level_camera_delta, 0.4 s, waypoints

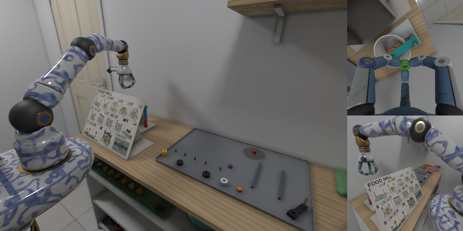R -309 254 1082, 0 100 -1, 14 1 99, 20, tips 0 -18 132, 16 9 132, -15 9 132. Base. Camera 504, 0 38 92, 100 0 0

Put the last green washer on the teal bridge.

R472550523500502501485t500503499i496498498m504498498 B500500500
